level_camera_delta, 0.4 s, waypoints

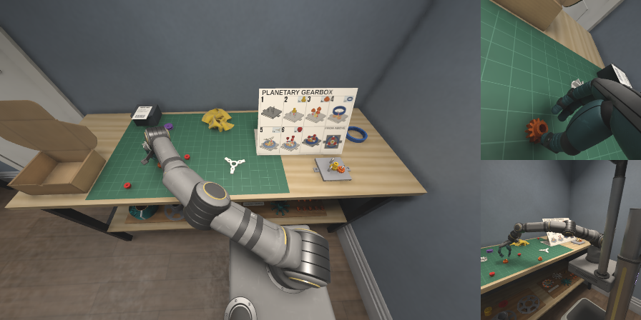R -366 561 438, 0 100 0, -81 0 59, 27, tips 13 19 105, 20 59 106, 6 59 106. Base. Camera 616, 0 79 61, 100 0 0

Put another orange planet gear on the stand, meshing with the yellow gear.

R498520503500500500501t500500500i500500500m500500500 B500500500
